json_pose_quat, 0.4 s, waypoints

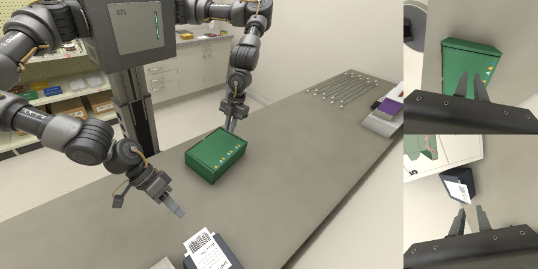R 685 -267 138, 67 25 -70, -73 8 -68, 26. L 554 118 137, 7 -16 -98, 100 4 7, 15. Camera 883 -397 630, -52 54 -66, 69 72 4
{"right": {"position": [0.685, -0.267, 0.138], "rotation": [0.350, -0.657, 0.646, -0.166], "gripper": 0.026}, "left": {"position": [0.554, 0.118, 0.137], "rotation": [0.082, 0.693, 0.715, -0.033], "gripper": 0.015}}

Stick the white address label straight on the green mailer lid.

{"right": {"position": [0.716, -0.276, 0.117], "rotation": [0.367, -0.647, 0.644, -0.179]}, "left": {"position": [0.596, 0.164, 0.145], "rotation": [0.050, 0.691, 0.720, -0.047], "gripper": 0.000}}
